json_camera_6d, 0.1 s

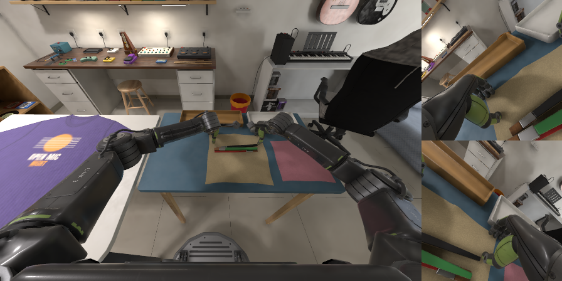R 245 -12 726, 1 66 75, 3 -75 66, 42, tips 15 18 124, 21 75 125, 4 75 125, -12 76 122, -27 78 109. L 16 -17 731, 0 65 76, -3 76 -65, 42, tips 14 -18 124, 21 -75 125, 4 -75 125, -12 -75 122, -28 -77 110. Base. Head 0 49. Camera 1333, 0 -66 -75
{"right": {"position": [0.245, -0.012, 0.726], "rotation": [-0.999, -0.020, 0.027, 0.033, -0.754, 0.656], "gripper": 0.042, "thumb": [0.015, 0.018, 0.124], "index": [0.021, 0.075, 0.125], "middle": [0.004, 0.075, 0.125], "ring": [-0.012, 0.076, 0.122], "little": [-0.027, 0.078, 0.109]}, "left": {"position": [0.016, -0.017, 0.731], "rotation": [1.000, 0.021, -0.022, -0.031, 0.757, -0.653], "gripper": 0.042, "thumb": [0.014, -0.018, 0.124], "index": [0.021, -0.075, 0.125], "middle": [0.004, -0.075, 0.125], "ring": [-0.012, -0.075, 0.122], "little": [-0.028, -0.077, 0.110]}, "base": [0.000, 0.000, 0.000], "head": [0.002, 0.850]}

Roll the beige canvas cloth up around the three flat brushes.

{"right": {"position": [0.245, -0.008, 0.730], "rotation": [-0.999, -0.020, 0.027, 0.033, -0.753, 0.657], "gripper": 0.042, "thumb": [0.015, 0.018, 0.124], "index": [0.021, 0.076, 0.125], "middle": [0.004, 0.075, 0.125], "ring": [-0.012, 0.076, 0.122], "little": [-0.027, 0.078, 0.110]}, "left": {"position": [0.015, -0.012, 0.735], "rotation": [1.000, 0.022, -0.020, -0.030, 0.754, -0.656], "gripper": 0.043, "thumb": [0.015, -0.018, 0.125], "index": [0.021, -0.075, 0.126], "middle": [0.004, -0.076, 0.125], "ring": [-0.012, -0.076, 0.122], "little": [-0.028, -0.078, 0.110]}, "base": [0.000, 0.000, 0.000], "head": [0.001, 0.850]}
